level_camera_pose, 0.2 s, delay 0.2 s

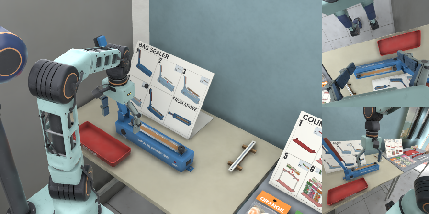R -130 919 1065, 0 100 0, -77 0 63, 138. Base. Camera 1143, 1 62 78, 100 -1 0
R467730516500600500423500563138 B500500500

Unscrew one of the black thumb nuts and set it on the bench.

R479734517500600499469501595112
